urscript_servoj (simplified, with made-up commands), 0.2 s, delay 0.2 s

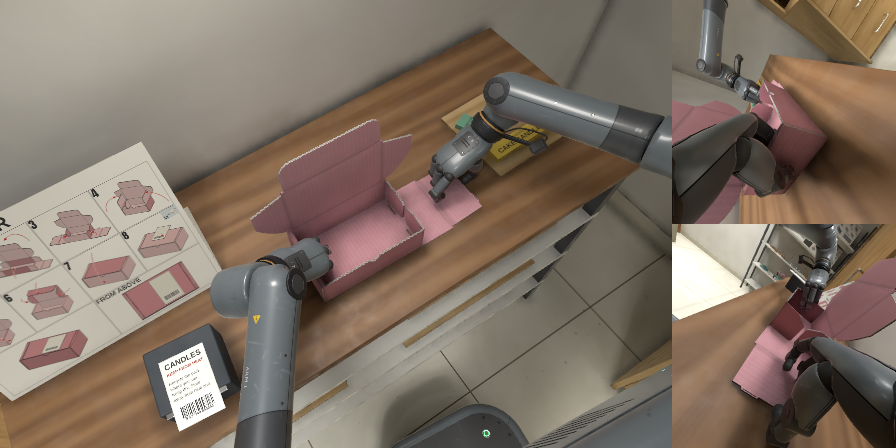R joints 38 39 -44 66 98 -67 -82, 566 -179 7, 0 10 -100, -5 99 10, 31, tips 17 13 109, 27 77 109, 6 44 75, -13 40 67. L joints 5 31 -22 105 58 -57 -74, 528 150 36, 42 -3 -91, -5 100 -5, 3, tips 17 -37 122, 24 -57 123, 6 -57 123, -14 -43 57. Torso joints 762. Base. Camera 158 202 858, 46 -14 -88, -43 -90 -7
right: servoj([0.6558, 0.6761, -0.7649, 1.1530, 1.7145, -1.1684, -1.4385])
right: rq_move(173)
right: set_thumb([0.017, 0.013, 0.109])
right: set_index([0.027, 0.077, 0.109])
right: set_middle([0.006, 0.044, 0.075])
right: set_ring([-0.013, 0.040, 0.067])
left: servoj([0.0796, 0.5419, -0.3905, 1.8260, 1.0052, -0.9944, -1.2898])
left: rq_move(246)
left: set_thumb([0.017, -0.037, 0.122])
left: set_index([0.024, -0.057, 0.123])
left: set_middle([0.006, -0.057, 0.123])
left: set_ring([-0.014, -0.043, 0.057])
set_torso([0.762])
set_base([0.000, 0.000, 0.0000])

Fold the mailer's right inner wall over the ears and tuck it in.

right: servoj([0.6555, 0.7056, -0.7575, 1.2420, 1.7107, -1.1744, -1.3665])
right: rq_move(213)
right: set_thumb([0.017, 0.018, 0.107])
right: set_index([0.026, 0.077, 0.109])
left: servoj([0.0854, 0.5365, -0.3948, 1.8027, 1.0124, -0.9888, -1.2999])
left: rq_move(255)
left: set_thumb([0.021, -0.060, 0.112])
left: set_index([0.023, -0.045, 0.118])
left: set_middle([0.006, -0.045, 0.118])
left: set_ring([-0.013, -0.043, 0.057])
set_base([0.000, 0.000, -0.0001])
